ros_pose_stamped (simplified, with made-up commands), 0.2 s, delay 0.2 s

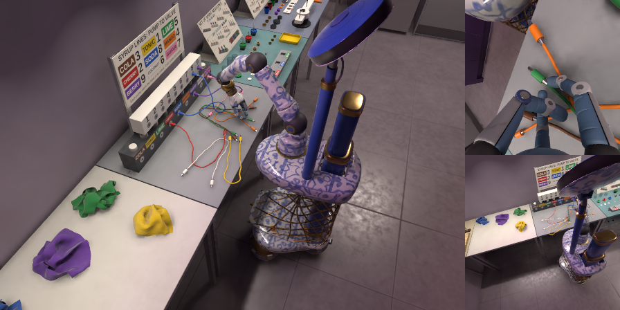R 370 -154 882, -55 3 -84, 84 -5 -55, 26, tips 0 28 103, 15 9 146, -15 9 146. Base. Camera -143 1226 2169, 27 -62 -74, -92 -39 -1
pose: {position: {x: 0.3696, y: -0.1540, z: 0.8824}, orientation: {x: -0.698, y: -0.656, z: 0.195, w: 0.208}}
gripper: {position: 0.0261}
thumb: {thumb_x: 0.0000, thumb_y: 0.0284, thumb_z: 0.1026}
index: {index_x: 0.0150, index_y: 0.0088, index_z: 0.1464}
middle: {middle_x: -0.0150, middle_y: 0.0088, middle_z: 0.1463}
base: {forward: 0.0000, left: 0.0000, turn_left: 0.000}

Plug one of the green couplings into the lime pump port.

pose: {position: {x: 0.3629, y: -0.1541, z: 0.8669}, orientation: {x: -0.702, y: -0.652, z: 0.194, w: 0.209}}
thumb: {thumb_x: 0.0000, thumb_y: 0.0282, thumb_z: 0.1026}
index: {index_x: 0.0155, index_y: 0.0093, index_z: 0.1465}
middle: {middle_x: -0.0150, middle_y: 0.0087, middle_z: 0.1463}
